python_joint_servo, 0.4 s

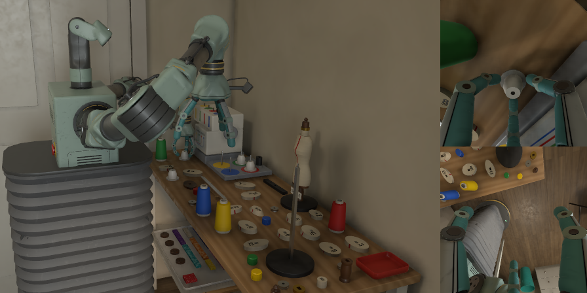R joints 170 74 -129 115 -125 160 -73, 278 -419 398, 0 0 -100, -71 -71 0, 142, tips 0 -82 147, 71 41 147, -71 41 147. L joints 88 55 -111 57 -102 84 35, 537 532 30, -1 0 -100, 51 86 0, 51, tips 0 33 147, 29 -17 146, -29 -17 147. Torso joints 310. Base. Camera -130 -1416 696, 38 88 -29, 92 -39 3
right.servo_j([2.974, 1.290, -2.255, 2.002, -2.190, 2.788, -1.280])
right.gripper.move(0.142)
right.move_thumb(0.000, -0.082, 0.147)
right.move_index(0.071, 0.041, 0.147)
right.move_middle(-0.071, 0.041, 0.147)
left.servo_j([1.536, 0.963, -1.942, 0.987, -1.780, 1.462, 0.609])
left.gripper.move(0.051)
left.move_thumb(0.000, 0.033, 0.147)
left.move_index(0.029, -0.017, 0.146)
left.move_middle(-0.029, -0.017, 0.147)
torso.move(0.310)
base.move(0.000, 0.000, 0.000)

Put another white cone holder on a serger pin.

left.servo_j([1.507, 0.957, -1.933, 0.972, -1.771, 1.436, 0.612])
left.move_thumb(0.000, 0.033, 0.146)
left.move_index(0.029, -0.017, 0.147)
left.move_middle(-0.029, -0.016, 0.146)
